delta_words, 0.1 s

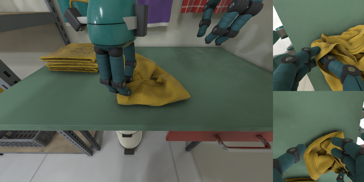R 168 43 249, -13 99 0, -7 -1 -100, 46, tips 0 -32 145, 12 31 147, -12 31 147. L -27 130 158, 0 100 0, 37 0 93, 0, tips 0 8 146, 12 -4 148, -12 -3 147. Base. Head 0 42. Camera 1045, 0 67 74, 100 0 0

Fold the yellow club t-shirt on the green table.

R right 0 open 1t500500500i500500500m500500500 L left 1 up 15 away 1 cw 4t500475485i500521489m500520490 B500500500
